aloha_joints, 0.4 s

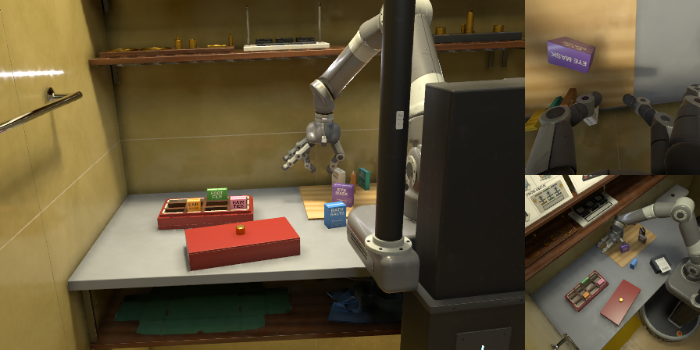R joints 4 29 21 100 -32 48 -61, 654 112 125, 21 0 -98, 26 96 5, 36, tips 0 -31 176, 30 122 159, 0 29 178, -30 124 157. Torso joints 720. Camera -865 492 606, 95 -11 -31, -13 -99 -4
[0.077, 0.514, 0.361, 1.752, -0.557, 0.846, -1.067, 0.24, 0.000, -0.031, 0.176, 0.030, 0.122, 0.159, 0.000, 0.029, 0.178, -0.030, 0.124, 0.157, 0.720]

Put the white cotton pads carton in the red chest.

[0.244, 0.566, 0.431, 1.727, -0.558, 0.681, -1.370, 0.24, 0.000, -0.031, 0.176, 0.030, 0.125, 0.157, 0.000, 0.029, 0.178, -0.030, 0.124, 0.157, 0.720]
